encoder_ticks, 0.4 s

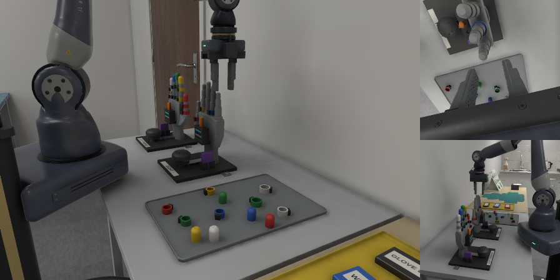R joints 48 21 89 0 70 -104, 330 -304 253, 0 0 -100, 82 -57 0, 38. Torso joints 472. Base. Camera -424 -663 362, 84 45 -30, 47 -88 0
2597,2282,3063,2045,2845,870,38,472,0,0,2048

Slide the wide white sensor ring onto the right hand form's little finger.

2694,2394,3057,2045,2740,910,38,472,0,0,2048
